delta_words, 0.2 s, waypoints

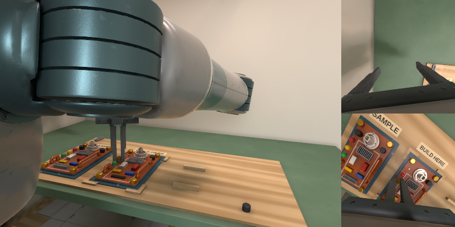R -161 291 685, 0 100 0, 98 0 18, 14. L -475 216 1013, 0 100 0, 100 0 -5, 128. Base. Camera 328, 1 20 98, 100 -3 0

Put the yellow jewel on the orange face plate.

R up 6 close 14 L right 0
